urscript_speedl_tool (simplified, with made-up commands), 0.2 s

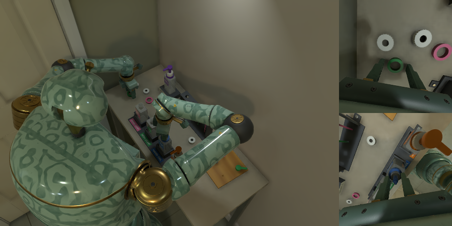R -24 1051 624, 0 100 1, -18 1 -98, 28. L -211 1192 962, 0 100 0, 56 0 -83, 55. Base. Camera 2025, 0 82 57, 100 1 0

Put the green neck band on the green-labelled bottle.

right: speedl(in_tool([0.000, 0.000, 0.000, 0.00, 0.00, 0.00]), a=5)
right: rq_move(191)
left: speedl(in_tool([0.000, 0.000, 0.000, 0.00, 0.00, 0.00]), a=5)
left: rq_move(180)
set_base([0.000, 0.000, 0.00])
